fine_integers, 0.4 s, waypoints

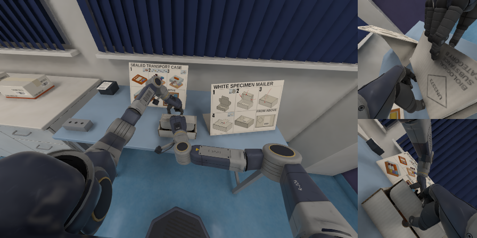R 514 183 103, 65 15 -74, 60 49 63, 27, tips 15 18 125, 15 76 126, 6 43 73, -10 40 66, -21 39 59. L 623 228 61, 3 1 -100, -23 97 0, 34, tips 14 -13 124, 14 -80 125, 6 -43 74, -10 -41 66, -21 -39 60. Base. Head 19 46. Camera 109 27 599, 65 23 -73, 33 -94 0
51371,18256,10289,11965,22177,6415,2699,1478,1761,12469,1499,7622,12557,641,4299,7333,-977,4012,6645,-2098,3940,5918,62273,22831,6103,-3584,30853,115,3388,1417,-1254,12424,1419,-7966,12454,621,-4318,7390,-969,-4059,6648,-2132,-3931,6001,0,0,0,3344,8092

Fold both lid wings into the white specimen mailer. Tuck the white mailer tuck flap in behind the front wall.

49939,17737,8775,13154,24252,4331,1409,1529,2616,12380,1590,6695,12460,637,4319,7214,-977,4011,6333,-2098,3940,5618,62251,22758,6001,-3550,30875,123,3466,1492,-1306,12433,1519,-8066,12553,620,-4310,7389,-970,-4059,6650,-2057,-3912,5936,-1,23,1,3349,8100
